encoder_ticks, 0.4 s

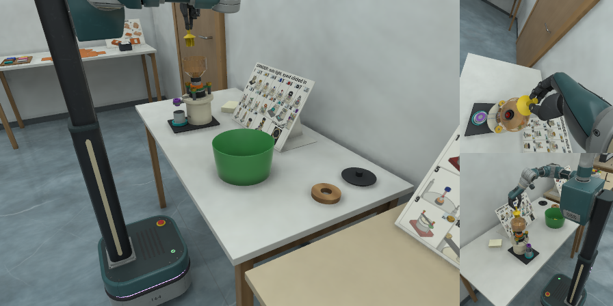R joints 84 15 -77 115 66 -75 40, 403 171 1188, 0 -1 -100, 50 87 -1, 5, tips 16 35 124, 24 56 125, 6 54 125, -11 43 56, -22 42 51. Torso joints 844. Base. Camera -53 -1187 1333, 37 80 -48, 90 -44 -4
3005,2218,1171,3358,2804,1198,2501,5,16,35,124,24,56,125,6,54,125,-11,43,56,-22,42,51,844,0,0,2048

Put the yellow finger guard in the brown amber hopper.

2960,2251,1150,3360,2768,1227,2469,0,17,45,121,22,50,124,6,50,123,-11,43,55,-22,41,51,845,0,0,2048
